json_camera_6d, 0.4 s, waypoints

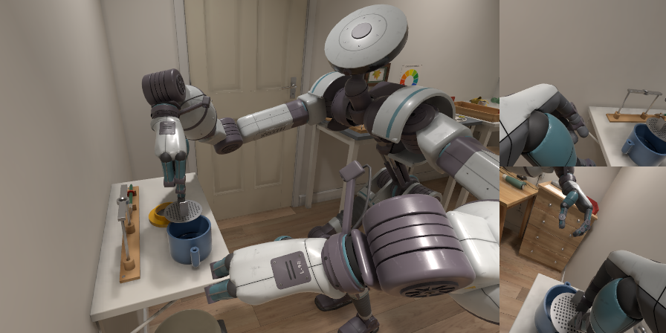R -163 55 673, 3 94 35, 13 34 -93, 0, tips 21 49 152, 25 67 154, 9 56 79. L -9 163 453, -28 38 88, 92 -16 36, 36, tips 21 -30 154, 30 -86 155, 6 -86 155. Base. Camera 1352, 1 -91 -42
{"right": {"position": [-0.163, 0.055, 0.673], "rotation": [0.990, -0.076, 0.116, 0.135, 0.338, -0.931], "gripper": 0.000, "thumb": [0.021, 0.049, 0.152], "index": [0.025, 0.067, 0.154], "middle": [0.009, 0.056, 0.079]}, "left": {"position": [-0.009, 0.163, 0.453], "rotation": [-0.275, -0.912, 0.304, 0.921, -0.159, 0.356], "gripper": 0.036, "thumb": [0.021, -0.030, 0.154], "index": [0.030, -0.086, 0.155], "middle": [0.006, -0.086, 0.155]}, "base": [0.000, 0.000, 0.000]}

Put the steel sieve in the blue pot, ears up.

{"right": {"position": [-0.146, 0.073, 0.645], "rotation": [0.995, -0.061, 0.083, 0.099, 0.337, -0.936], "gripper": 0.000, "thumb": [0.023, 0.061, 0.147], "index": [0.027, 0.054, 0.149], "middle": [0.009, 0.056, 0.079]}, "left": {"position": [-0.009, 0.163, 0.453], "rotation": [-0.275, -0.913, 0.303, 0.921, -0.159, 0.357], "gripper": 0.036, "thumb": [0.021, -0.030, 0.153], "index": [0.030, -0.086, 0.155], "middle": [0.006, -0.086, 0.155]}, "base": [0.000, 0.000, 0.000]}
